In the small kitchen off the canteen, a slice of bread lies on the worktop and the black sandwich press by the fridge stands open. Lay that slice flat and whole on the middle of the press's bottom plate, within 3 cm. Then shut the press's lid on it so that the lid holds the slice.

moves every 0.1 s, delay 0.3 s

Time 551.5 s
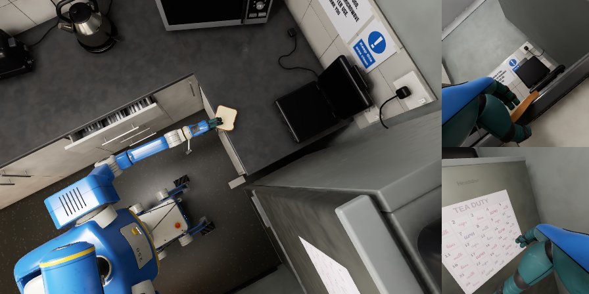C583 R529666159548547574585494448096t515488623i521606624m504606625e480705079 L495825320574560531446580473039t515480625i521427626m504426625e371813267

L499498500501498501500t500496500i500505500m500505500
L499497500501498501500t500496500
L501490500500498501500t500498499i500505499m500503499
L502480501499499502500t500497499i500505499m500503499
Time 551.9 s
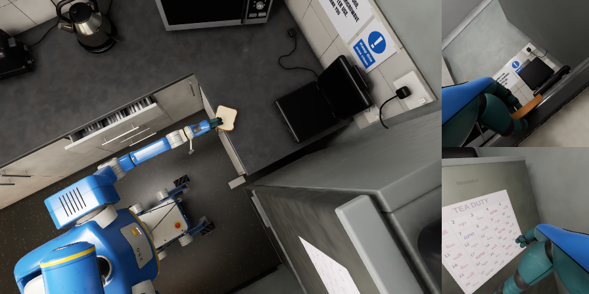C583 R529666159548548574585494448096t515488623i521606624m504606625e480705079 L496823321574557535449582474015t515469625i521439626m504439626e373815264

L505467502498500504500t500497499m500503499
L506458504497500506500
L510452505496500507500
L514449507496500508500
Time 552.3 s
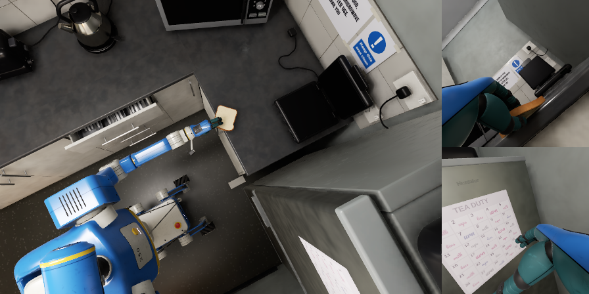C583 R529666159548547574585494448096t515488623i521606624m504606625e480705079 L497821321572559536448581473008t515466624i521443626m504442625e375815263

L519449508496500508500t500499500
L522451510496500508500
L525453510496500508500
L526456511496500508500
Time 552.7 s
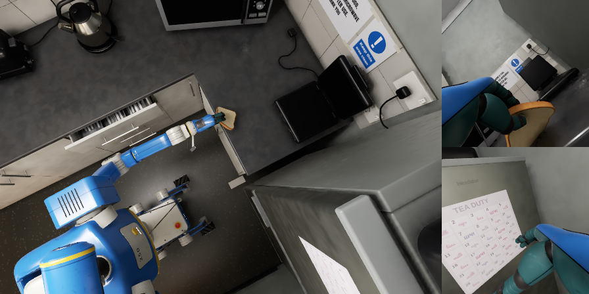C583 R529666159548547574585494448096t515488623i521606624m504606625e480705079 L501804323567567533441575470006t515464624i521444625m504444625e380812271

L523463509497500507500
L517471507498500505500
L509482504499500503500
hold
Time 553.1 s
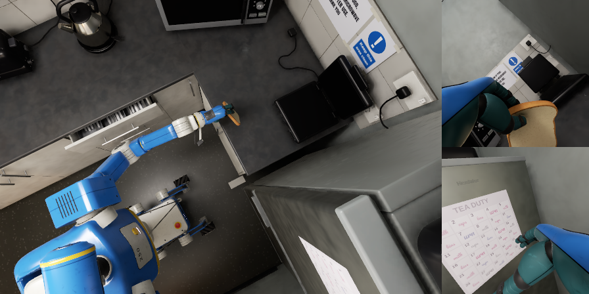C583 R529666159548547574585494448096t515488623i521606624m504606625e480705079 L510787327559575530433566466006t515465624i521445625m504444625e394804284

hold
hold
hold
hold
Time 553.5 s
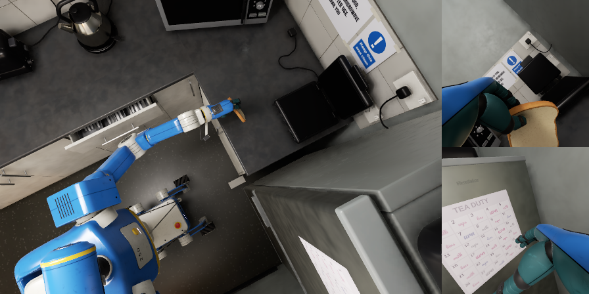C583 R529666159548548574585494448096t515488623i521606624m504606625e480705079 L515779329555579528430562465006t515465624i521445625m504444625e401798289

hold
hold
hold
hold
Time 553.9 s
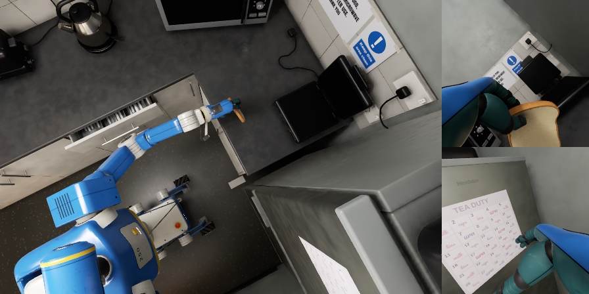C583 R529666159548547574585494448096t515488623i521606624m504606625e480705079 L515779329555579528430562465006t515465624i521445625m504444625e401798289

hold
hold
hold
hold
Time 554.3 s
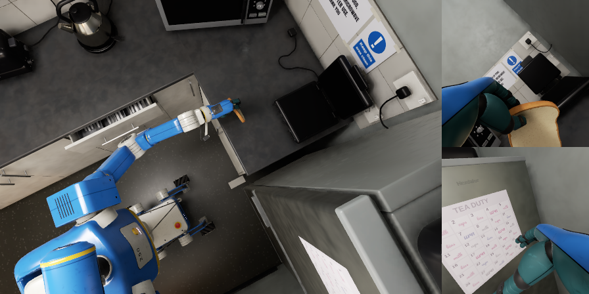C583 R529666159548547574585494448096t515488623i521606624m504606625e480705079 L515779329555579528430562465005t515465624i521445625m504444625e401798289

hold
hold
hold
hold
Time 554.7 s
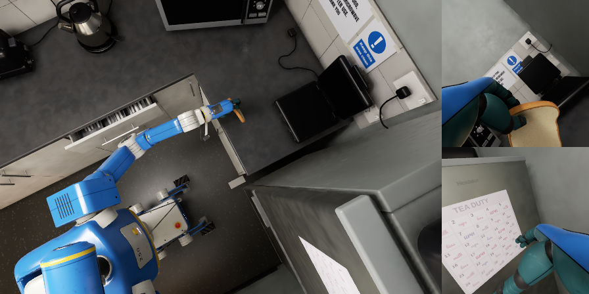C583 R529666159548548574585494448096t515488623i521606624m504606625e480705079 L515780329555579528430562465005t515465624i521445625m504444625e401798289

hold
hold
hold
hold
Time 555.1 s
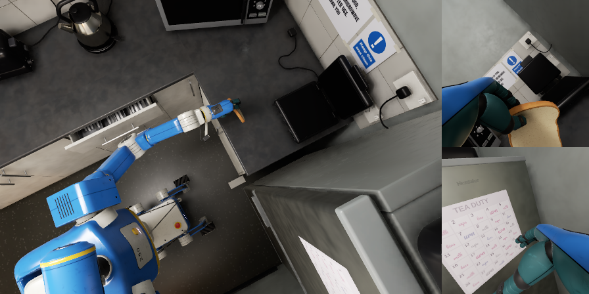C583 R529666159548548574585494448096t515488623i521606624m504606625e480705079 L515780329555579528430562465005t515464624i521445625m504444625e401798289

hold
hold
hold
B502501498
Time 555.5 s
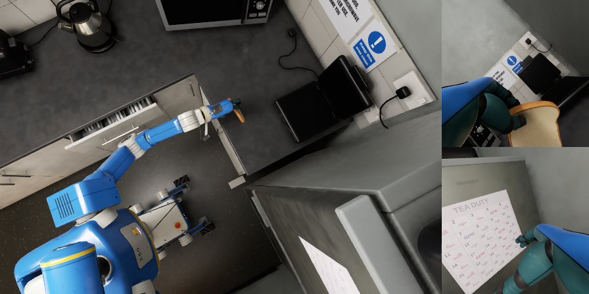C583 R529666159548547574585494448096t515488623i521606624m504606625e480705079 L515780329555579528430562465005t515464624i521445625m504444625e401798289

B508506493
L500499500 B518513484
B529521473
L501503506 B539526465
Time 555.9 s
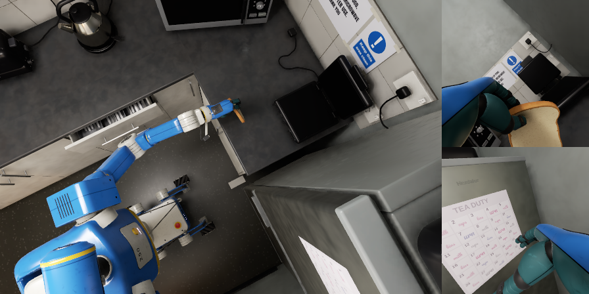C583 R529666158548547574585494448096t515488623i521606624m504606625e480705079 L515779329555579528430562465005t515464624i521445625m504444625e402798289

B547532458
B552535453
B554536451
B555535451
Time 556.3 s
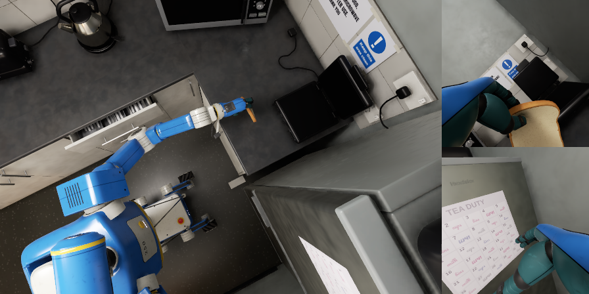C583 R533666159553547570581494442096t515488623i521606624m504606625e479705085 L531779331557578524428562470005t515464624i521445625m504444625e415798300

B553534453
B546531458
B538526465
B530520473
